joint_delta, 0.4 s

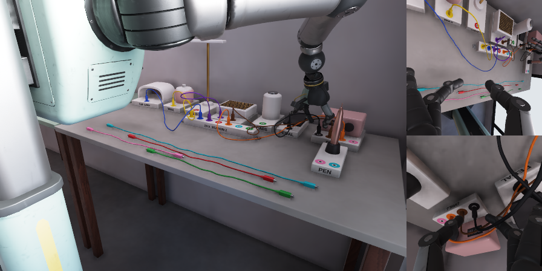R joints 101 42 -121 74 -58 -4 63, 701 -397 864, 33 -16 -93, 48 87 2, 41, tips 0 -30 145, 23 103 129, 0 28 147, -23 101 131. L joints 133 81 -121 126 -61 17 -124, 483 276 1024, 31 -46 -83, 0 -88 48, 40, tips 0 30 145, 23 -103 129, 0 -28 146, -23 -103 129. Torso joints 690. Base. Camera -255 -529 1180, 77 50 -39, 54 -84 -1

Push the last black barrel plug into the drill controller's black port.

R484493497475521509471487t500506500i500500499m500493500r500502498 Lt500500500i500501500m500500500r500501500 B500500500
